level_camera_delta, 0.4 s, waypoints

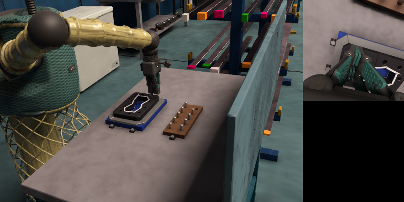R -34 597 1239, 2 100 -1, -43 0 -90, 0. Base. Camera 687, -4 47 88, 100 8 0

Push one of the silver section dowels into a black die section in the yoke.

R500516500501500501501 B500500500
